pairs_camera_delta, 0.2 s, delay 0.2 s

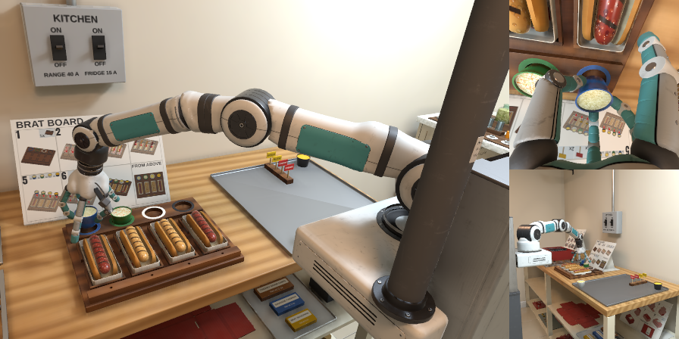R -456 120 1055, -28 81 52, -93 -36 6, 51, tips 0 -33 147, 94 -31 143, 19 27 147, -21 27 147, -97 -32 142. Base. Camera 688, 9 -89 -44

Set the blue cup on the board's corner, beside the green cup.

position x=-3 y=+13 z=+5 grip=-15 thumb thumb_x=+0 thumb_y=+9 thumb_z=-3 index index_x=+0 index_y=+0 index_z=+0 middle middle_x=-4 middle_y=-5 middle_z=-2 ring ring_x=+4 ring_y=-6 ring_z=-2 little little_x=-4 little_y=-1 little_z=-3 | base forward=+0 left=+0 turn_left=+0.0
